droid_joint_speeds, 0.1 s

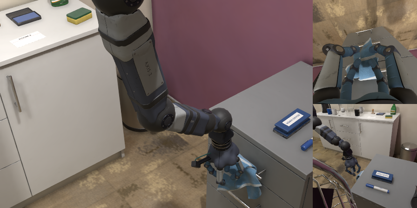R joints -3 6 59 -1 -56 -30, 337 20 585, 16 1 -99, 83 54 14, 37, tips 0 -27 146, 25 0 146, 0 26 146, -26 0 146. Torso joints 383. Base. Camera -399 -682 1615, 46 66 -59, 80 -60 -5

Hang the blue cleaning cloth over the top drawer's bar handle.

[0.00, 0.00, 0.00, 0.00, 0.00, 0.00, 0.70, 0.000, 0.017, 0.003, -0.018, 0.000, -0.002, 0.003, -0.025, -0.002, 0.019, 0.001, -0.001, 0.000, 0.000, 0.000, 0.00]
